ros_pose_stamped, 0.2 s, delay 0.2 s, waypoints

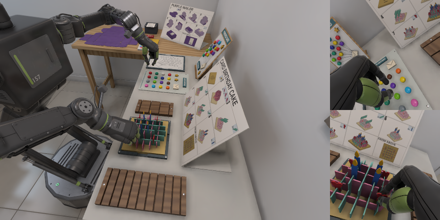R 486 -96 80, 6 32 -95, 100 1 7, 0, tips 15 41 124, 16 54 126, 6 44 69, -10 41 61, -22 40 55. L 433 324 158, -1 -2 -100, -99 -13 1, 3, tips 15 -34 125, 16 -60 125, 7 -44 74, -10 -40 66, -21 -39 59. Base. Camera 667 -439 591, -13 70 -70, 97 22 5
right_pose: {position: {x: 0.4860, y: -0.0958, z: 0.0801}, orientation: {x: -0.691, y: -0.703, z: -0.137, w: 0.093}}
right_gripper: {position: 0.0000}
right_thumb: {thumb_x: 0.0151, thumb_y: 0.0408, thumb_z: 0.1242}
right_index: {index_x: 0.0162, index_y: 0.0543, index_z: 0.1257}
right_middle: {middle_x: 0.0065, middle_y: 0.0439, middle_z: 0.0689}
right_ring: {ring_x: -0.0103, ring_y: 0.0407, ring_z: 0.0612}
right_little: {little_x: -0.0216, little_y: 0.0403, little_z: 0.0551}
left_pose: {position: {x: 0.4331, y: 0.3240, z: 0.1584}, orientation: {x: 0.752, y: -0.659, z: 0.004, w: 0.009}}
left_gripper: {position: 0.0029}
left_thumb: {thumb_x: 0.0150, thumb_y: -0.0339, thumb_z: 0.1247}
left_index: {index_x: 0.0157, index_y: -0.0599, index_z: 0.1251}
left_middle: {middle_x: 0.0067, middle_y: -0.0437, middle_z: 0.0736}
left_ring: {ring_x: -0.0098, ring_y: -0.0400, ring_z: 0.0657}
left_little: {little_x: -0.0211, little_y: -0.0391, little_z: 0.0593}
base: {forward: 0.0000, left: 0.0000, turn_left: 0.000}

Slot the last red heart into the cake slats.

right_pose: {position: {x: 0.4864, y: -0.0963, z: 0.0696}, orientation: {x: -0.691, y: -0.703, z: -0.137, w: 0.092}}
right_thumb: {thumb_x: 0.0155, thumb_y: 0.0455, thumb_z: 0.1227}
right_index: {index_x: 0.0168, index_y: 0.0500, index_z: 0.1246}
right_middle: {middle_x: 0.0065, middle_y: 0.0439, middle_z: 0.0694}
right_ring: {ring_x: -0.0104, ring_y: 0.0409, ring_z: 0.0611}
right_little: {little_x: -0.0212, little_y: 0.0402, little_z: 0.0549}
left_pose: {position: {x: 0.4325, y: 0.3242, z: 0.1587}, orientation: {x: 0.752, y: -0.659, z: 0.004, w: 0.009}}
left_gripper: {position: 0.0022}
left_thumb: {thumb_x: 0.0150, thumb_y: -0.0337, thumb_z: 0.1243}
left_index: {index_x: 0.0161, index_y: -0.0596, index_z: 0.1257}
left_middle: {middle_x: 0.0067, middle_y: -0.0437, middle_z: 0.0737}
left_little: {little_x: -0.0216, little_y: -0.0393, little_z: 0.0587}
base: {forward: -0.0002, left: 0.0002, turn_left: 0.000}
